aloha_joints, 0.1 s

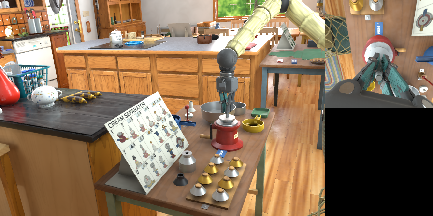R joints 132 29 52 122 -63 -62 -2, 588 -51 185, 0 -1 -100, 97 -26 0, 8. Torso joints 526. Base. Camera 206 1205 668, 47 -82 -34, -88 -48 -7
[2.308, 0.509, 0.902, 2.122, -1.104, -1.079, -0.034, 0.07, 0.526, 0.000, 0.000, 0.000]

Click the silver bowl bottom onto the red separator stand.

[2.299, 0.505, 0.894, 2.122, -1.112, -1.068, -0.032, 0.00, 0.526, 0.000, 0.000, 0.000]
